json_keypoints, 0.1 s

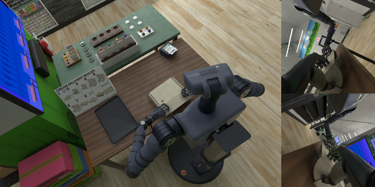R 342 -128 865, 30 64 -71, -33 77 55, 58, tips 14 12 124, 21 87 125, 4 84 125, -12 84 122, -28 86 109. L 324 94 866, 40 -58 -71, 21 81 -55, 57, tips 14 -12 125, 21 -86 125, 4 -83 125, -12 -84 122, -27 -86 109. Base. Camera -156 301 2111, 50 -9 -86, -49 -85 -19
{"right": {"points": [306.1, -204.3, 949.7, 355.2, -157.8, 843.1, 329.3, -97.7, 886.3], "thumb": [14.4, 11.9, 123.9], "index": [20.7, 86.8, 125.3], "middle": [3.6, 83.9, 125.4], "ring": [-12.5, 84.1, 122.0], "little": [-27.7, 85.8, 109.3]}, "left": {"points": [275.7, 163.2, 950.9, 331.6, 125.2, 844.5, 315.7, 62.3, 886.7], "thumb": [14.3, -11.8, 124.8], "index": [21.2, -85.7, 125.3], "middle": [4.0, -82.7, 124.8], "ring": [-12.4, -83.8, 121.7], "little": [-27.1, -85.9, 109.1]}, "base": [0.0, 0.0, 0.000]}

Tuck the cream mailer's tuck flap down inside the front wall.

{"right": {"points": [306.4, -204.5, 947.9, 355.7, -157.8, 842.2, 331.3, -100.1, 882.6], "thumb": [14.7, 11.3, 123.9], "index": [21.3, 77.3, 125.2], "middle": [3.5, 83.1, 125.3], "ring": [-12.5, 83.9, 121.9], "little": [-27.9, 86.4, 109.3]}, "left": {"points": [276.5, 163.3, 949.4, 332.0, 124.8, 843.4, 316.9, 64.1, 883.7], "thumb": [14.6, -11.4, 124.9], "index": [21.2, -77.7, 125.3], "middle": [4.0, -82.5, 125.5], "ring": [-12.3, -83.9, 121.7], "little": [-27.0, -85.9, 109.1]}, "base": [0.1, 0.0, 0.000]}
